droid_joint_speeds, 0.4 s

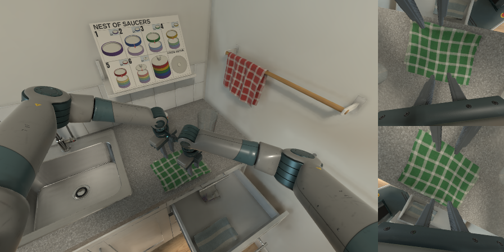R joints 63 4 -86 84 54 -90 18, 591 74 982, 15 -5 -99, 86 -49 15, 38. L joints 84 35 -114 89 80 -55 -61, 665 213 983, 12 -7 -99, -86 48 -14, 37. Torso joints 940. Base. Head 10 42. Camera 140 17 1671, 73 13 -67, 17 -99 0

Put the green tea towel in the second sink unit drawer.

[-0.12, -0.11, 0.17, -0.23, 0.04, 0.03, 0.39, 0.70, -0.07, -0.26, 0.03, -0.53, 0.42, -0.20, -1.00, 0.71, -0.001, 0.000, 0.000, 0.000, 0.00, 0.00]
